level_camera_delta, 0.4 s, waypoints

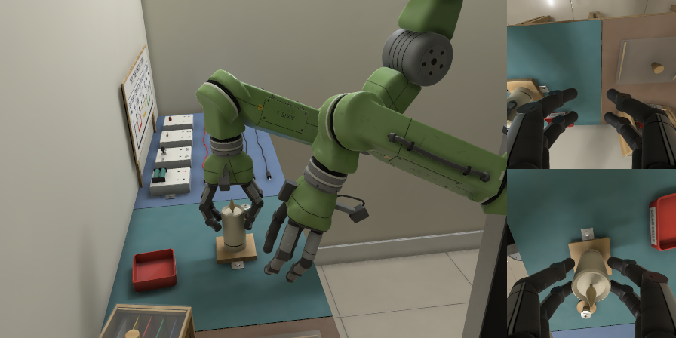R -66 491 772, 0 100 0, -100 0 2, 43, tips 18 -30 147, 18 30 147, -18 30 146, -18 -30 146. L 20 457 593, -42 91 -1, 1 -1 -100, 38, tips 18 28 147, 18 -27 146, -18 -27 146, -18 27 146. Base. Camera 569, -2 44 90, 100 5 0

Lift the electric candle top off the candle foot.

R500501500499571500492t500505500i500494500m500495500r500505500 L500500500500500500499t500500500i500500501m500500501r500500501 B500500500
